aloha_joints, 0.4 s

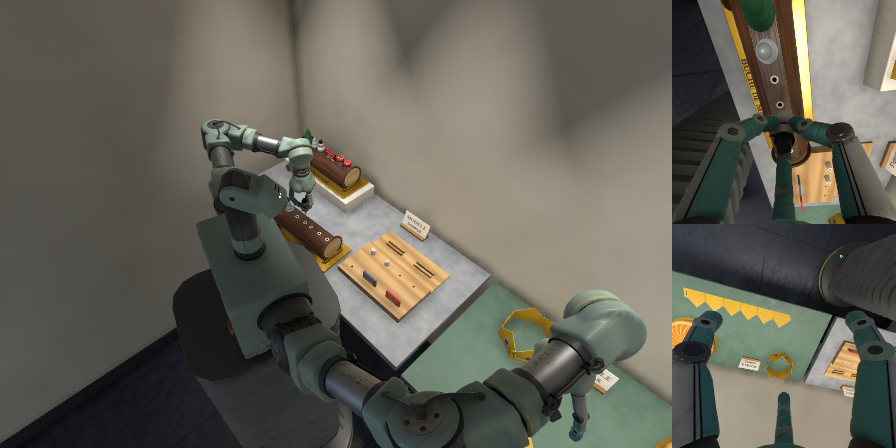R joints -11 125 19 85 -97 120 55, 386 -505 468, 0 0 -100, 0 100 0, 142, tips 0 -82 147, 71 41 147, -71 41 147. L joints 95 87 -102 130 -126 102 49, 312 412 178, 0 0 -100, 79 61 0, 14, tips 0 15 146, 13 -7 146, -13 -8 146. Torso joints 479. Base. Camera -54 -579 1193, 30 61 -73, 89 -45 -1
[1.659, 1.526, -1.772, 2.278, -2.195, 1.782, 0.855, 0.10, 0.000, 0.015, 0.146, 0.013, -0.007, 0.146, -0.013, -0.008, 0.146, -0.187, 2.181, 0.324, 1.481, -1.693, 2.099, 0.965, 1.00, 0.000, -0.082, 0.147, 0.071, 0.041, 0.147, -0.071, 0.041, 0.147, 0.479, 0.000, 0.000, 0.000]

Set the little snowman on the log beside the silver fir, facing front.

[1.612, 1.628, -1.797, 2.245, -2.215, 1.717, 0.757, 0.00, 0.000, 0.010, 0.144, 0.006, -0.003, 0.142, -0.005, -0.003, 0.142, -0.192, 2.183, 0.326, 1.478, -1.692, 2.098, 0.965, 1.00, 0.000, -0.082, 0.147, 0.071, 0.041, 0.147, -0.071, 0.041, 0.147, 0.479, 0.000, 0.000, 0.000]
